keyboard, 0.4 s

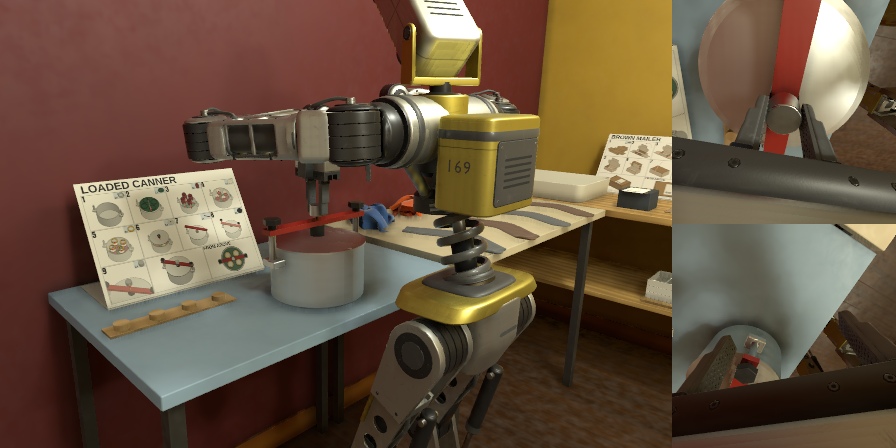R 148 212 1355, 0 100 0, 99 0 -12, 110. L -43 261 1188, 0 100 0, 65 0 -76, 33. Base. Camera 469, 0 24 97, 100 0 0

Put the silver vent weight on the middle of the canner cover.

L> f10 x33
